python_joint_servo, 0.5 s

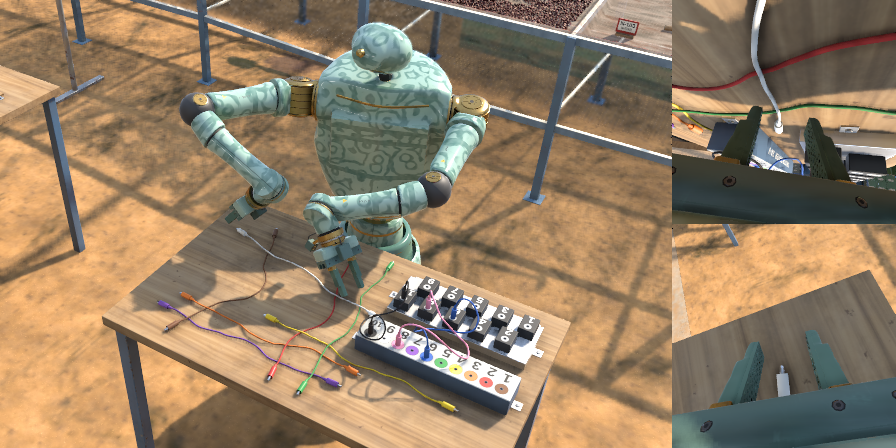R joints 117 53 -126 123 -139 132 138, 361 -364 45, -31 -57 -76, -88 47 1, 44. L joints 93 -8 -96 67 98 -132 -10, 583 -1 37, 43 48 -77, -74 67 1, 44. Torso joints 237. Base. Camera 2027 161 1341, -79 -11 -61, -17 98 4
right.servo_j([2.046, 0.920, -2.207, 2.139, -2.431, 2.301, 2.404])
right.gripper.move(0.044)
left.servo_j([1.615, -0.140, -1.669, 1.170, 1.710, -2.310, -0.177])
left.gripper.move(0.044)
torso.move(0.237)
base.move(0.000, 0.000, 0.000)

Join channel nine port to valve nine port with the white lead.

right.servo_j([1.997, 0.802, -2.152, 2.031, -2.386, 2.307, 2.407])
left.servo_j([1.602, -0.023, -1.621, 1.113, 1.537, -2.153, -0.435])
